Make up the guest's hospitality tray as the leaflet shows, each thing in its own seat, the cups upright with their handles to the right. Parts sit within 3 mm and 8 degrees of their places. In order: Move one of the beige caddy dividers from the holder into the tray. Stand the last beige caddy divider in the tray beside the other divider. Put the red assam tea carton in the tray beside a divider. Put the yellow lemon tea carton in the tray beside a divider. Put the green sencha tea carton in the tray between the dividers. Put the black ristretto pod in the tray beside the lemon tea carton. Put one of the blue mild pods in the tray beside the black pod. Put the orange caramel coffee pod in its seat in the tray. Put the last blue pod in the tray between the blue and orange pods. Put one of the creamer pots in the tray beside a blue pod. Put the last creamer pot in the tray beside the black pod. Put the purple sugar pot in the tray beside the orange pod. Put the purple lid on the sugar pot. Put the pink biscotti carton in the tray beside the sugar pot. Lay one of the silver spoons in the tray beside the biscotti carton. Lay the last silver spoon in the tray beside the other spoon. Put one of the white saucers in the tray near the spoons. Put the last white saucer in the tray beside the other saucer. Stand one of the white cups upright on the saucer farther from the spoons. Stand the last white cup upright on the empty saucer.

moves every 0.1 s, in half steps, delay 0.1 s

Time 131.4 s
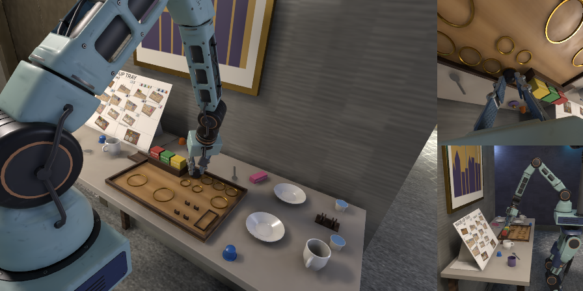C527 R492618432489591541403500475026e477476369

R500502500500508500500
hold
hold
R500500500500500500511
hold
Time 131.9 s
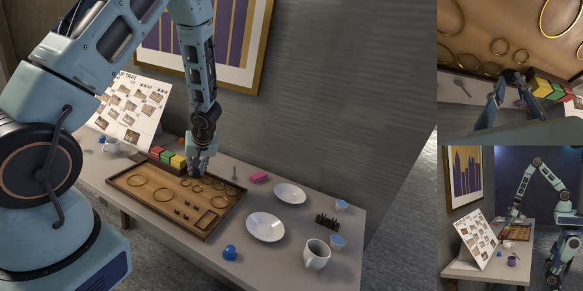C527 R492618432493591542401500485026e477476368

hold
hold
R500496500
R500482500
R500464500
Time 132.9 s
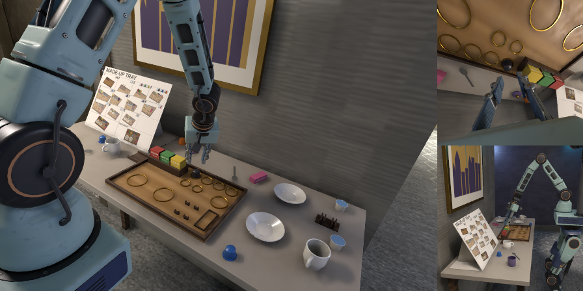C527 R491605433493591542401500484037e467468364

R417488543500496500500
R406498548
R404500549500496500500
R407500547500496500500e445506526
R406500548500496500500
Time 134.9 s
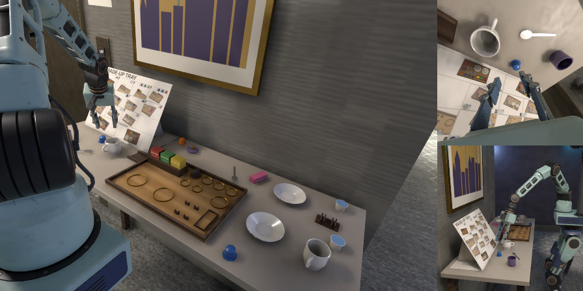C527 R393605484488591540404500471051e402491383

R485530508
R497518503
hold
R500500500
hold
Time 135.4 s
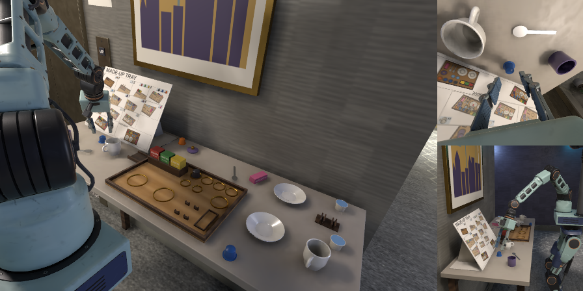C527 R388612486487591540405500470051e399497386

R500502500
R499512499
R497524500
R497530500
R497530500
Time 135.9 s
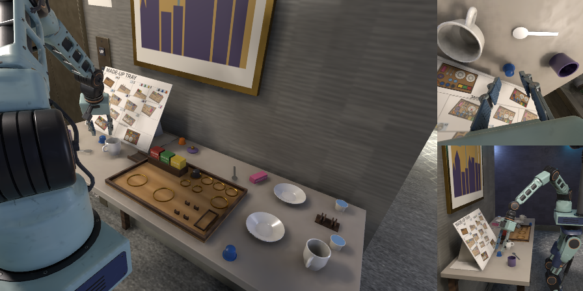C527 R387615486487591540405500470051e399498387

R500524500
R501518501
hold
R500504500500498500500
R499500499
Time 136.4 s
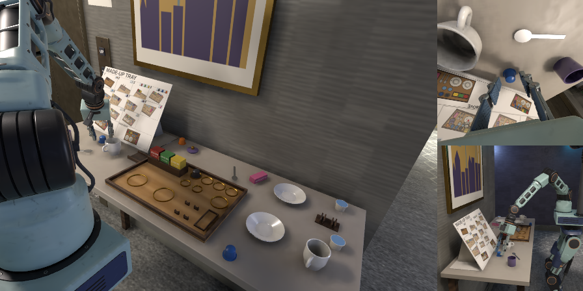C527 R387620486487591540405500470051e400502389

hold
hold
R500500500500500500472
hold
hold
hold
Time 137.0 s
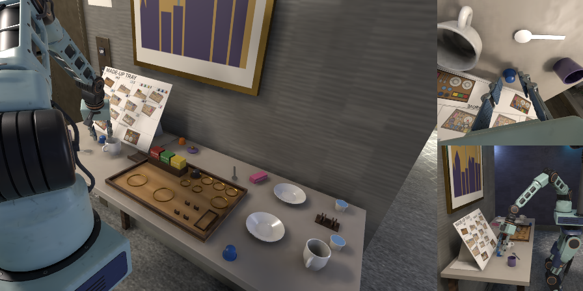C527 R387620486487591540405500470039e400501389

hold
hold
hold
R500500500500500500496
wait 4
R500482500
R501462499
R504444496
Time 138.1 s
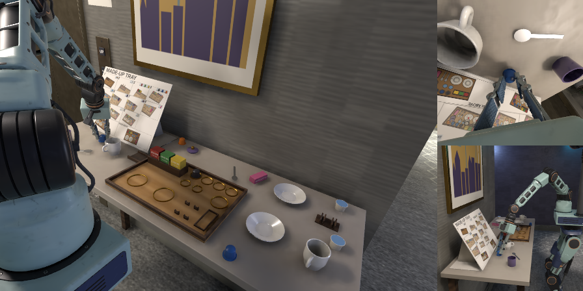C527 R387617486487591540405500469026e400501389

R513438494
R536434483500498500500
R559438470e533438470
R577452463500496500500
R587470456
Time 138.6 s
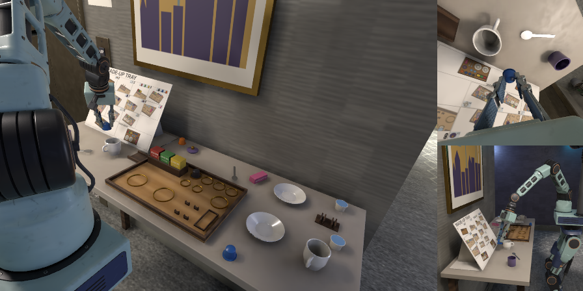C527 R397601481486590541405500468026e405488382

R591488455497498500500
R593496453497496500500
R594500452
R596502451500498500500e567470485
R593502453500496500500
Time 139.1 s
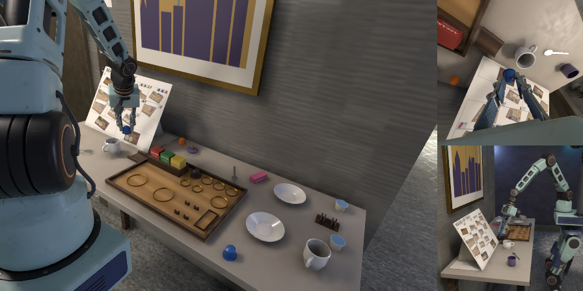C527 R425598467485590540406500465026e427473376

R594502452
R593500453497498500500
R593500453497496500500
R596500454500496500500e556488481
R596500451500496500500
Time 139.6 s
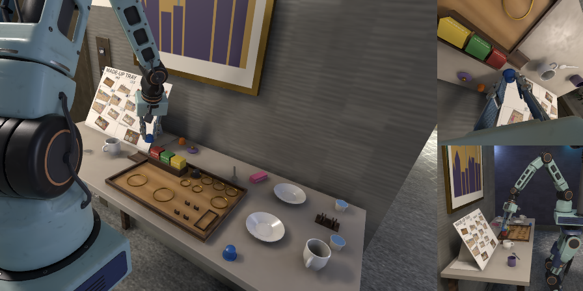C527 R448598455484591539407500462026e442469372

R596500451
R593502453500498500500
R593502453500496500500
R596500451
R594504452497498500500e536504492
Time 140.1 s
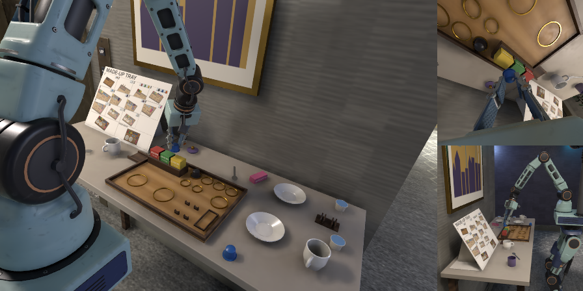C527 R474598441482590539409500459026e457467366

R593510453499498499500e537510499
R588524457500496500500
R584538459
R565550468499498499500
R546556477499498499500
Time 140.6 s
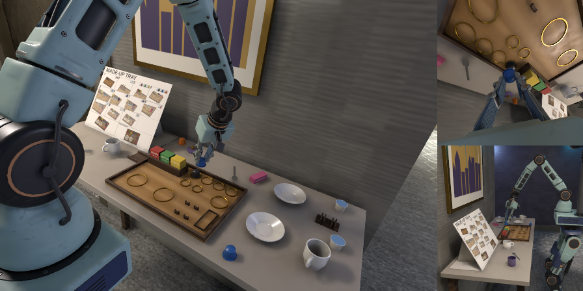C527 R498604429481590538410499457026e470470366

R526550487
R512536495
R501518499
hold
hold
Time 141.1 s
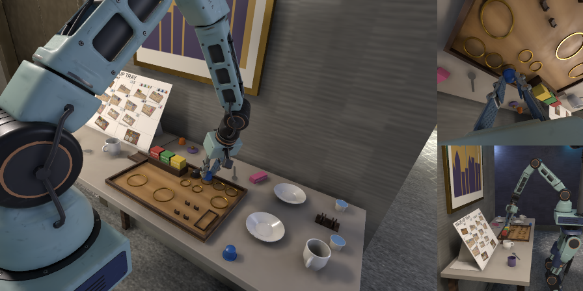C527 R503614426481591538410499456026e479477369

R499510499
R499518499501506499500
R500516500501518499500
R499508501500530500500e492494500
R497506500500536500500
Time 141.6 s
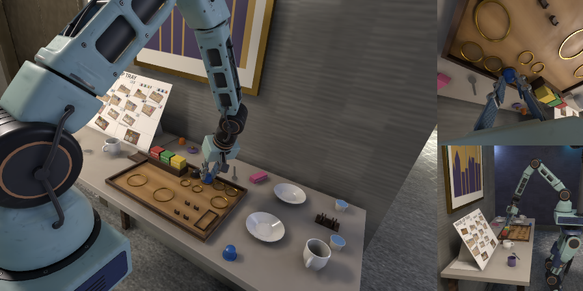C527 R503617426485590540406500465026e480478369

R497506500500534500500
R499504499500522500500
hold
hold
R500500500500500500511
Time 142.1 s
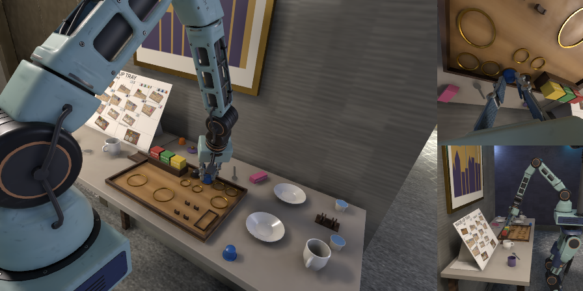C527 R503618426493590542401500485026e479476368

hold
hold
hold
R500498500
R500482500
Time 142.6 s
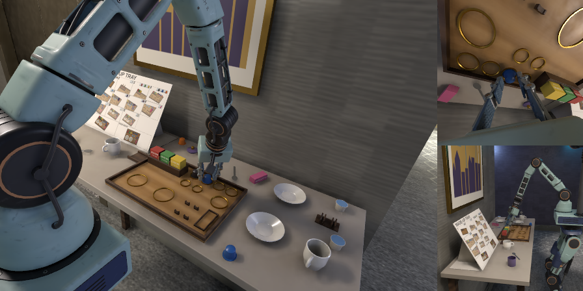C527 R503618426494590542401500485037e479476368

R499464501
R496450504
R495448513499500501515
R481464542
R468482572
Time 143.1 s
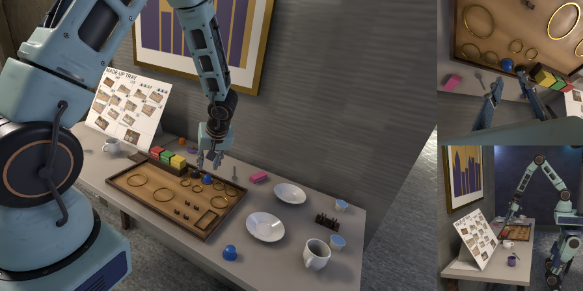C527 R502607428493591542401500485044e472471365

R459494591
R459498597
R459500594501502499500e457526550
R457500596
R456500600
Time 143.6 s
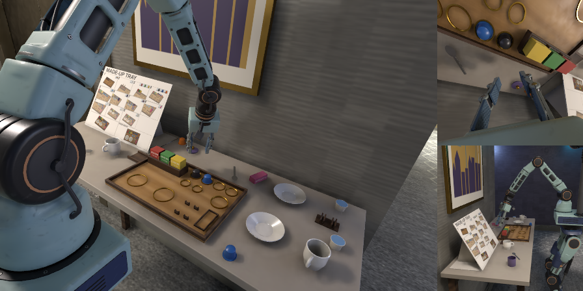C527 R491606453493591542401500485052e462475376

R460500596
R459500594501502499500
R457498596
R457500598
R460502593
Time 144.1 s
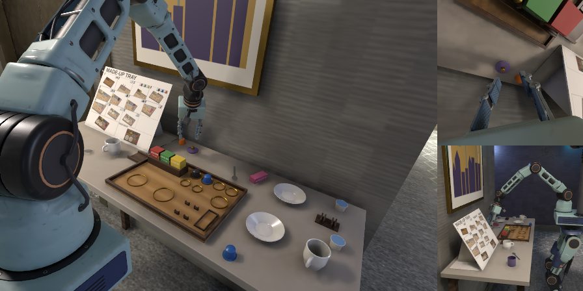C527 R479606480494591542401500486052e450486390

R465508580e467556538
R471516564e476552533
R484524539
R496526517503502500500
R501518504
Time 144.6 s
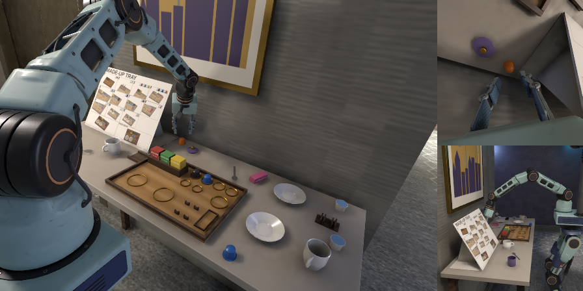C527 R472610497494591542401500486052e443501400

hold
R500500500500500500500
hold
hold
R497514500
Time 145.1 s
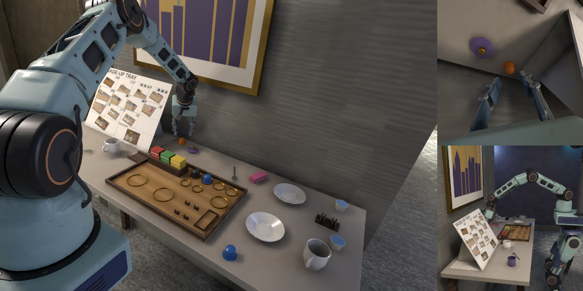C527 R472611498494591542401500487052e443502400

R494526500
R497532500
R500530500
R500524500
R499518501
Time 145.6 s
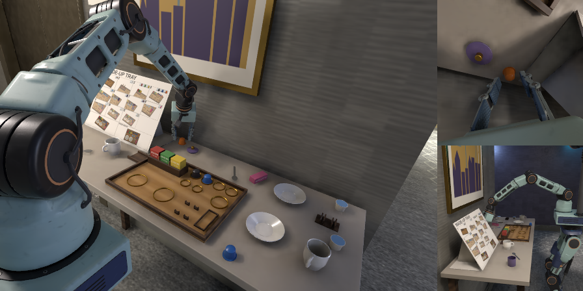C527 R471619498494591542401500487052e444506402

hold
hold
hold
R501500499500500500471
hold
R500500500
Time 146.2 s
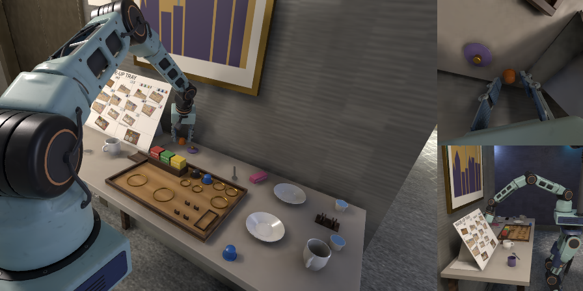C527 R471620498495590542401500487051e444507402

hold
hold
hold
hold
R500500500500500500496
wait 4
R500482500
